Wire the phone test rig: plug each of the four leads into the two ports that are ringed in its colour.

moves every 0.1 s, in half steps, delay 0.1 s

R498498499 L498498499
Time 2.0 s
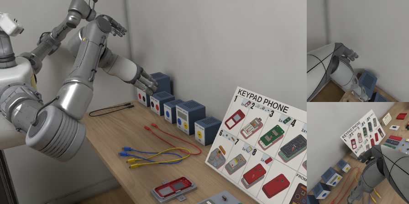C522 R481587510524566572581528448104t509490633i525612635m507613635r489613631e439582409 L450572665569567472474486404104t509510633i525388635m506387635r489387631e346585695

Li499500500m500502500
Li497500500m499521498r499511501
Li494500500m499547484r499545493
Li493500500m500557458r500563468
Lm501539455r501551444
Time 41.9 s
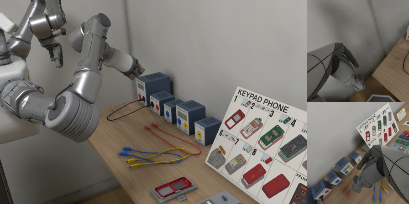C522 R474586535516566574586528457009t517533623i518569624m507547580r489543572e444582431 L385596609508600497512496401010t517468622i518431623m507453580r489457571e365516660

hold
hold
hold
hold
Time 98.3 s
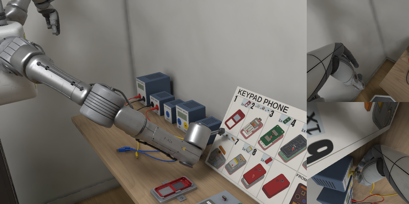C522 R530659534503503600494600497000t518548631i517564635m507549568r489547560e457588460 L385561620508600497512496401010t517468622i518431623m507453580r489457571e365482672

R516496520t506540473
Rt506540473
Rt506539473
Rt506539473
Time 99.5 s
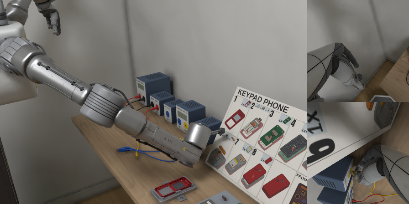C522 R529659535503503600494600497000t518548631i517565636m507549567r489547560e456587459 L386561620508600497513496401010t517468622i518431623m507453580r489457571e365482672

Rt503527485
Rt503527486i508462481
R497498498499500502500t503527486
R497496498491502500500t503527485
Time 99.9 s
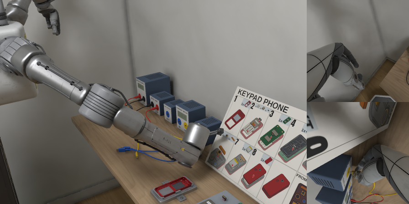C522 R528659534503503600494600497000t518547631i517565636m507549567r489547560e456587459 L385561620508600497513496401010t517468622i518431623m507453580r489457571e365482671

R496492500482504499500t503525487i507466484
R496488503477506501500t502518492i505474489m500500499r500500499
R496486503475506500500t501512495i504480493
R495488504475504500500t501511496i503482494
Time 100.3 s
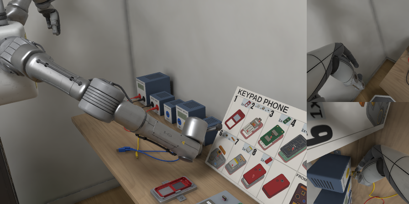C522 R529659534506516598493598484000t518546632i517564636m507549567r489547560e457579457 L385561620508600497513496401010t517468622i518431623m507453580r489457571e365482671

R496488503475504500500t501511496m500500501
Rt501512495i502483494
Rt502514495
R497498501498500499500t502514494
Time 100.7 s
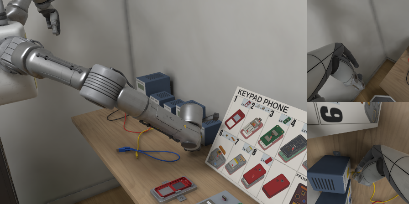C522 R528658534509529595493596471000t518545633i517563636m507549567r489547559e459573458 L385561620508600497513496401010t517468622i518431623m507453580r489457571e365482671

Rt502514494r500500501
Rt502514494
R497498501502498501500t502513495
R499500502510498506500
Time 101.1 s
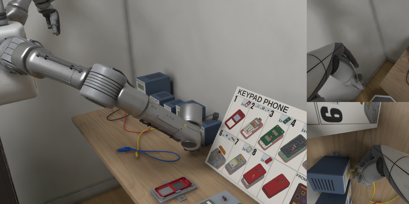C522 R528658534509530595493595471000t518545632i517564636m507549567r489547560e459573458 L385561620508600497513496401010t517468622i518431623m507453580r489457571e365482671

R503502502519500511500
R502500501516500509500t502515493i503482493
R500498500t503519492i504479492
Rt503517492i503480492
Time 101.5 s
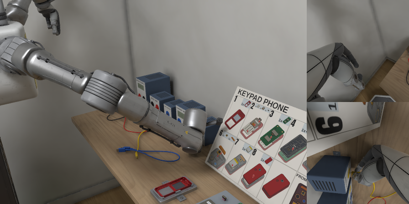C522 R529658534507521598488597480000t518545632i517564636m507549567r489547560e459578459 L386561620508600497513496401010t517468622i518431623m507453580r489457571e365482671

Rt502513495i501484494
Ri501484494
R501498503
R503498504
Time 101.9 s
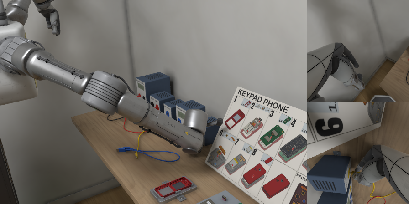C522 R529658534507521598488597480000t518545632i517564636m507549568r489547560e459578459 L385561620508600497513496401010t517468622i518431623m507453580r489457571e365482671

R504498505
R506496506t503517493i503481493
Rt504521491i504477491
Rt504524489i505474489
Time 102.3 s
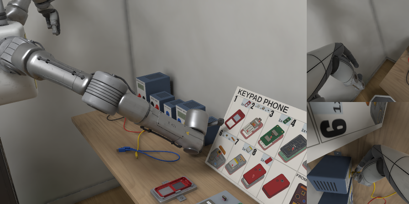C522 R530658534506521598488597480000t518546632i517564636m507549568r489547560e460578460 L385561620508600497512496401010t517468622i518431623m507453580r489457571e365482671

Rt505526486i506470486
Rt505529484i507467484
R502498505500502500500t506535479i508461478
R503496506498510499500t507538475i510456473
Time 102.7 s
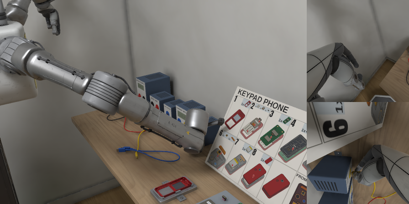C522 R530658534506521598488597480000t518547632i517564636m507549568r489547560e460578460 L385561620508600497512496401010t517468622i518431623m507453580r489457571e365482671

R502496508497518498500t507539474i510455472
R501496510495516497500t507538475i511454471
R504496509495510497500t506536476i511453470
Rt506535477i511452470
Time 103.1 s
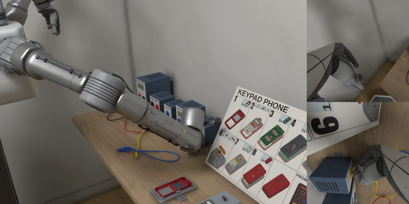C522 R530658535515523596487597478000t519550630i517566636m507549568r489547560e459575458 L385561620508600497512496401010t517468622i518431623m507453580r489457571e365482671

Rt505534477
Rt505533478
Rt505533478
R505500507498502499500t505533478
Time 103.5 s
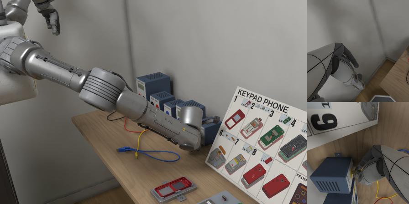C522 R530658535516524596487597478000t519551630i516567636m507549568r489547560e459575458 L385561620508600497512496401010t517468622i518431623m507453580r489457571e365482671

R503498506493506496500t505533479
R502496508485510494500t505533479
R501494510481512494500t505533479
R499494511480512496500t505533479
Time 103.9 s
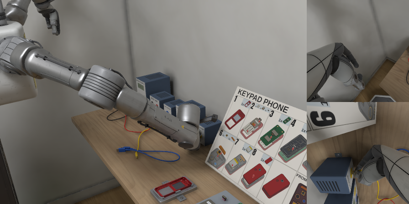C522 R530657535521530593489595472000t519551630i516567636m507549568r489547560e459570458 L385561620508600497513496401010t517468622i518431623m507453580r489457571e365482671

R499494511480512496500t505532479
R500494509481512494500t505532479i512450469e524450527
R502496505487508495500t505532479e520468522
Rt505532479
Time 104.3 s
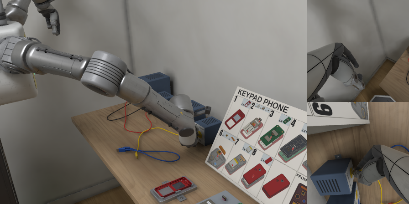C522 R530657536530541586489591461000t519552630i516567636m507549568r489547560e462561461 L385561620508600497513496401010t517468622i518431623m507453580r489457571e366481671

Rt505531480
Rt504531480
Rt504531480
R504500505t504531480
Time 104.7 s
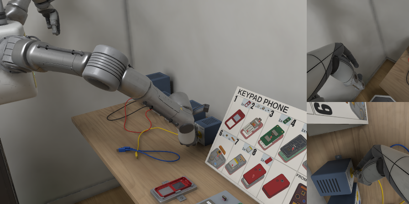C522 R530657536531542586489591460000t519552630i516567636m507549568r489547560e462561461 L385561620508600497513496401010t517468622i518431623m507453580r489457571e365481671

R505498507498500499500t504531480
R507498508t504531480
R510500510497500498500t504531480
R512500511t504531480
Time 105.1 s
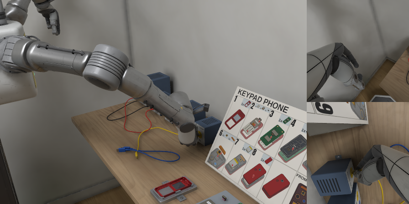C522 R530657536531543585490590458000t519552629i516567636m507549568r489547560e463560462 L385561620508600497512496401010t517468622i518431623m507453580r489457571e365481671

R511500513497502498500t504531480
R511500513t504530481
R511500513499500497500t504531480i511450470
Rt503531480
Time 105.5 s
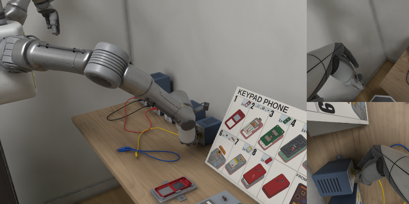C522 R530657536531544584490590457000t519553629i516568636m507549568r489547560e464560463 L385561620508600497512496401010t517468622i518431623m507453580r489457571e366481671

Rt503530480
Rt503530480
R511500513t503530480i511449469
R513500514499500497500t503530481
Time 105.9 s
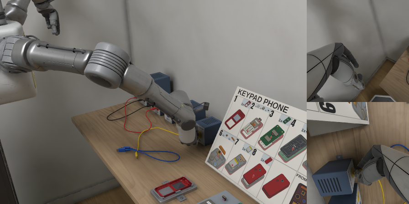C522 R531657537531544584490590457000t520553629i516568636m507549568r489547560e464560463 L385561620508600497512496401010t517468622i518431623m507453580r489457571e366481671

R516500516t503530481
R518500517499500497500t503529481
R516500516498500499500t503529481
Rt503529481
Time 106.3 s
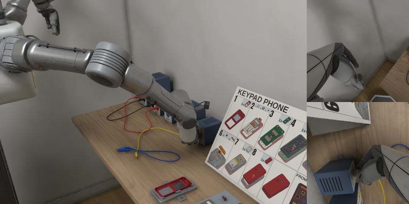C522 R531657537531545584491589455000t520554628i516569636m507549568r489547560e465559464 L385561620508600497512496401010t517468622i518431623m507453580r489457571e366481671

R513502514t503529481
Rt503529481
Rt503529481
R510502510t503529481
R499500502t503529481
R491502495500500500500t503527484i511450472
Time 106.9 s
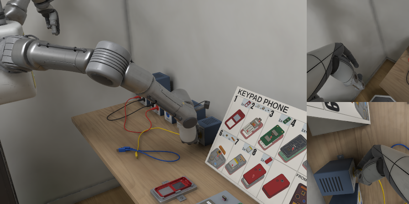C522 R531657537531545584491589455000t520554628i516569636m507549568r489547560e465559464 L385561620508600497512496401010t517468622i518431623m507453580r489457571e366481671

R492506493t500512494i507464485m500498503r500498503
R493508492t497491503i502488496m500498508r500497507
R493508492t496481504i500501499r500499506
R494506494t497482504i500504500m500500505r500499506
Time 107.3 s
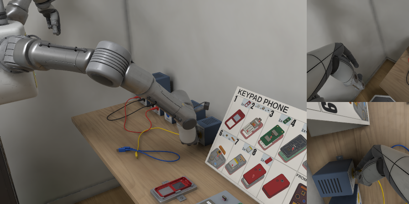C522 R531658536531545584491589455000t518545631i517565635m507547573r489544565e464559462 L386561620508600497513496401010t517468622i518431623m507453580r489457571e365481671

R494498494t497485503i499506501r500499505
Rt499495501i499503500m499500502
R495494497m499500502
Rt500503499m500500502
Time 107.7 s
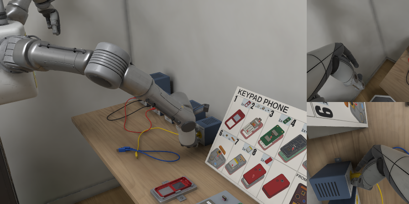C522 R530658535531545584491589455013t515529635i516569635m507547577r489543571e463559462 L385561620508600497513496401010t517468622i518431623m507453580r489457571e365481671

Rm500500502
Rm500500502
R496494495i500499500
R491486484
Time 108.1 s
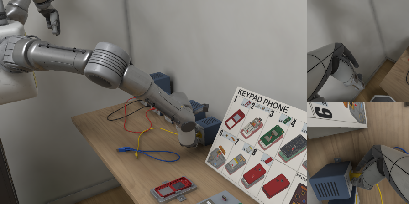C522 R530658534531545584491589455010t515532634i516570635m507547580r489543571e463559461 L386561620508600497513496401010t517468622i518431623m507453580r489457571e365481671

R485478473500502500500t500501500
R483472477504506500500t500505499i501495499
R481472485509512500500t500499500i500501500
R478478490518520501500t500503499i500498499
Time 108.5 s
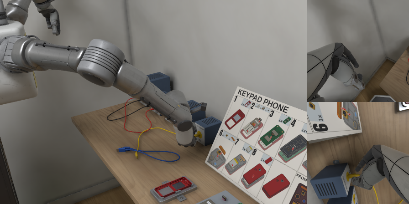C522 R527653529535543583488590458007t516534634i517567635m507547580r489543571e459555456 L385561620508600497512496401010t517468622i518431623m507453580r489457571e365481671

R476484494521526503500t501513496i502488496m500500498r500501498
R473488494523530504500t502524492i504478492m500500496r500500497
R473490499523532504500t502525490i504476490r500500497
R472490501522532505500t498488504i498511504m500500503r500500502
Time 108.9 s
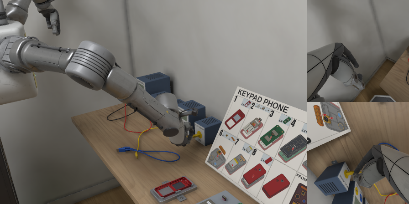C522 R523650528551531580479595477000t518546630i520556631m507547576r489544569e453556449 L385561620508600497513496401010t517468622i518431623m507453580r489457571e365481671

R471490502523532508500i497513504m500500504r500500503
R470490501521532507500
R470492501521532507500i498505501
R470492504520532509500
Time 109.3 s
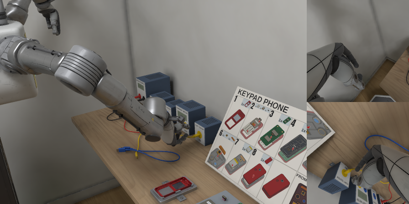C522 R518648528567523570471596497008t516533634i517569635m507547580r489544571e448557444 L385561620508600497513496401010t517468622i518431623m507453580r489457571e365481671

R470494504519534511500
R469492506518534512500
R469494506517532511500
R471492507517532511500
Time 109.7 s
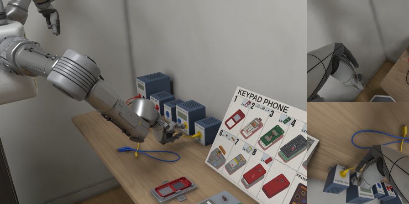C522 R513647528581521555464592518009t516533634i516569635m507547580r489544571e445558442 L385561620508600497513496401010t517468622i518431623m507453580r489457571e365481671

R471492507516532513500
R471492507516532516500
R471494507516532516500
R471494507514532517500
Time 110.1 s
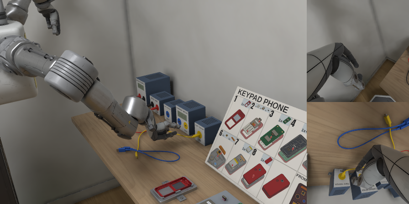C522 R508647528589525537461584537009t516533634i516569635m507547580r489544571e444559441 L385561620508600497513496401010t517468622i518431623m507453580r489457571e365481671

R471492507514532517500
R474492506513530518500
R473494508514530519500
R473492508513530521500
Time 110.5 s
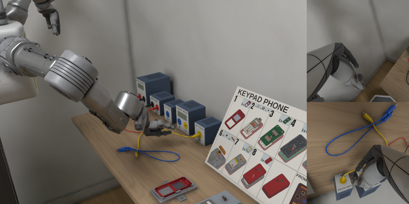C522 R503646529592535519460574554009t516533634i516569635m507547580r489544571e444558441 L385561620508600497513496401010t517468622i518431623m507453580r489457571e365481671

R474494506512530520500
R474492506511530522500
R473494508511530522500
R475492509512530523500
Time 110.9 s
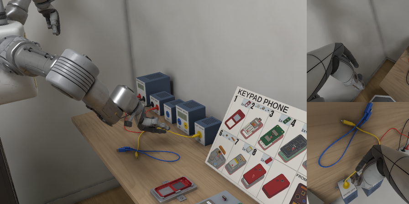C522 R498646529588548503463563568009t516533634i516569635m507547580r489544571e445558442 L385561620508600497513496401010t517468622i518431623m507453580r489457571e365481671

R476494507511530525500
R477494505511528526500
R477494505509528525500
R477494505511528526500
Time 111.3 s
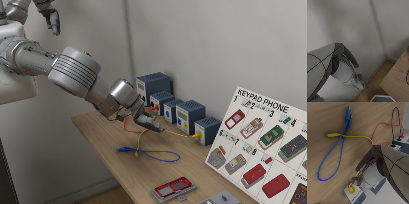C522 R493645529577564490468551580009t516533634i516569635m507547580r489544571e446556443 L385561620508600497513496401010t517468622i518431623m507453580r489457571e365481671

R474494506511526526500
R477494505511526526500
R477496505510526528500
R479496504510526528500
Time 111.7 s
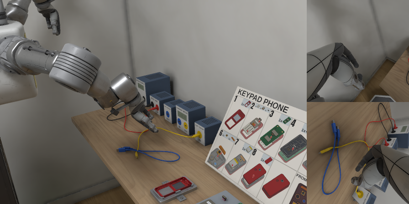C522 R487645530560578482476539589009t516533634i516569635m507547580r489544571e447554443 L385561620508600497513496401010t517468622i518431623m507453580r489457571e365481671

R477496504510524528500
R477496504510524528500
R477496504510522531500
R477498504510522531500
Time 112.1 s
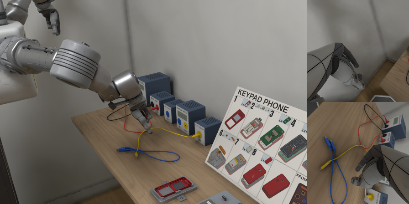C522 R482646531538590479485528595009t516533634i516569635m507547580r489544571e447551444 L385561620508600497513496401010t517468622i518431623m507453580r489457571e365481671

R477500504510522531500
R477500504509520533500
R478500502509518533500
R478502502511518534500
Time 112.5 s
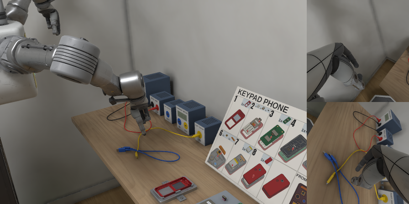C522 R477646531513597482493519598009t516533634i516569635m507547580r489544571e447549444 L385561620508600497513496401010t517468622i518431623m507453580r489457571e365481671

R478502502511518534500
R479504500510518535500
R479506500510516535500
R479508500510514535500
